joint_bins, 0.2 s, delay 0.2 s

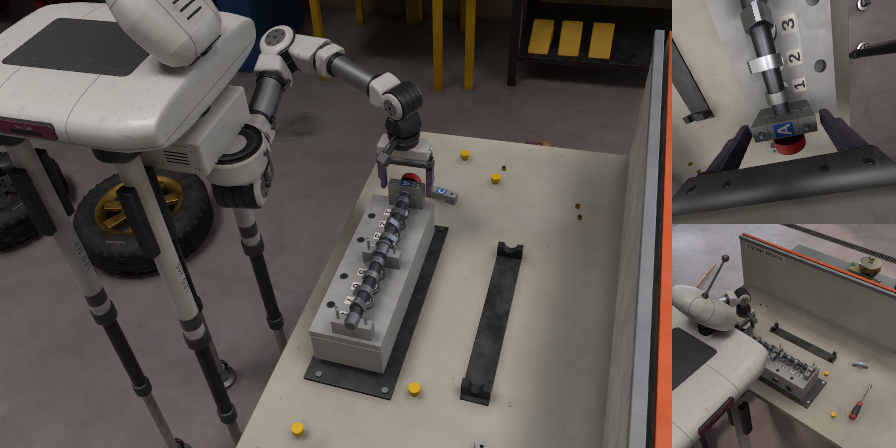R joints -100 108 78 129 69 87 -119, 543 191 992, 0 0 -100, -100 1 0, 95. Torso joints 620. Base. Camera 904 -949 1997, -32 66 -68, 93 34 -11

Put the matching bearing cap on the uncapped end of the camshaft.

127 131 121 123 121 133 132 219 128 128 128 128
